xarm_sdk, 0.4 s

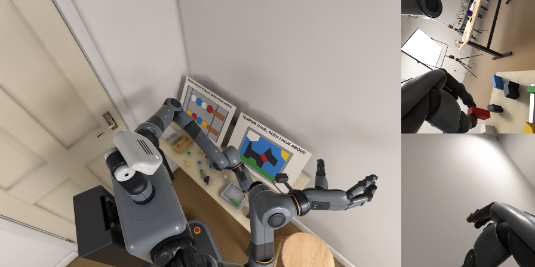R 559 -206 674, 89 44 -13, 46 -86 23, 96, tips 17 -13 122, 29 106 123, 6 107 125, -18 107 121. L 470 9 148, 43 -29 -85, 23 95 -21, 0, tips 16 -34 123, 24 -56 124, 6 -44 65, -13 -42 57. Base. Camera 157 -317 1249, 17 56 -81, 91 -40 -9
right.set_servo_cartesian([559.4, -206.3, 673.7, 118.6, -74.6, 88.5])
right.set_gripper_position(850)
right.move_thumb(16.8, -12.7, 121.9)
right.move_index(29.1, 106.0, 123.5)
right.move_middle(5.6, 107.0, 124.6)
right.move_ring(-18.0, 106.8, 121.1)
left.set_servo_cartesian([470.4, 9.3, 147.9, -166.4, 28.8, 172.8])
left.set_gripper_position(0)
left.move_thumb(16.1, -34.3, 122.8)
left.move_index(24.3, -56.0, 124.4)
left.move_middle(5.6, -44.3, 64.6)
left.move_ring(-13.4, -41.8, 57.1)
base.move(0.0, 0.0, 0.0)

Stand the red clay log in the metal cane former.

right.set_servo_cartesian([559.3, -206.1, 673.7, 118.7, -74.6, 88.4])
left.set_servo_cartesian([459.0, 21.4, 149.0, -166.5, 28.1, 158.7])
left.move_thumb(17.8, -43.4, 119.7)
left.move_index(23.4, -46.5, 120.3)
left.move_middle(5.6, -44.2, 64.6)
left.move_ring(-13.3, -41.7, 57.0)
